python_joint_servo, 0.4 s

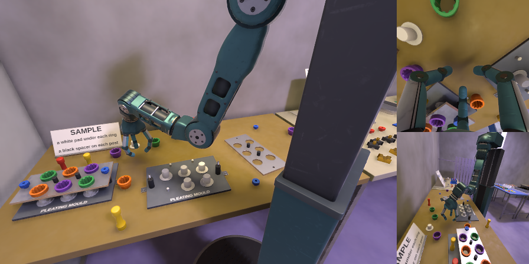R joints -24 15 96 -23 -78 -146, 496 140 69, -1 0 -100, -98 21 1, 48, tips 0 -32 153, 28 16 152, -28 16 152. Torso joints 721. Base. Camera -162 397 511, 64 -59 -49, -69 -72 -3
arm.servo_j([-0.419, 0.267, 1.673, -0.397, -1.368, -2.545])
arm.gripper.move(0.048)
arm.move_thumb(0.000, -0.032, 0.153)
arm.move_index(0.028, 0.016, 0.152)
arm.move_middle(-0.028, 0.016, 0.152)
torso.move(0.721)
base.move(0.000, 0.000, 0.000)

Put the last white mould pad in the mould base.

arm.servo_j([-0.259, 0.561, 1.164, -0.336, -1.103, -2.614])
arm.gripper.move(0.049)
arm.move_middle(-0.029, 0.017, 0.153)
base.move(0.000, 0.000, 0.001)
